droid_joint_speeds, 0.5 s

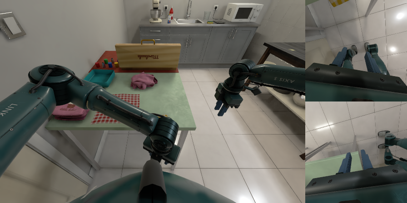R joints 98 55 -108 94 -86 78 -51, 485 -310 941, 0 0 -100, -100 1 0, 28. L joints 88 6 -109 115 75 -77 84, 299 -26 880, 11 3 -99, -46 -88 -7, 53. Torso joints 415. Base. Head 0 43. Camera 112 0 1348, 73 0 -68, 0 -100 0

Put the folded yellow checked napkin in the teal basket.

[0.00, 0.00, 0.00, 0.00, 0.00, 0.00, 0.00, 0.74, 0.10, -0.17, -0.21, 0.01, -0.38, -0.06, -0.21, 0.48, 0.000, 0.000, 0.000, 0.000, 0.00, 0.00]
